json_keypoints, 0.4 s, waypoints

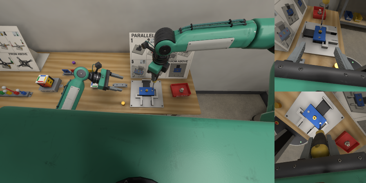R 450 -72 209, 0 -1 -100, 85 -53 1, 33. L 440 124 131, 5 -89 -44, -100 -5 -1, 74. Base. Head 4 63. Camera 118 4 677, 45 3 -89, 6 -100 0
{"right": {"points": [449.5, -71.3, 329.4, 427.5, -58.3, 209.2, 471.9, -86.4, 209.5]}, "left": {"points": [433.8, 231.0, 184.0, 392.8, 121.1, 130.5, 487.0, 126.1, 131.0]}, "base": [0.0, 0.0, 0.000], "head": [0.062, 1.100]}

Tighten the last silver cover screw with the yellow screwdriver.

{"right": {"points": [449.8, -73.3, 327.6, 441.0, -68.5, 207.6, 458.8, -78.1, 207.6]}, "left": {"points": [434.3, 231.5, 185.2, 393.1, 122.0, 130.9, 487.3, 127.1, 131.3]}, "base": [0.4, -0.5, 0.000], "head": [0.060, 1.098]}
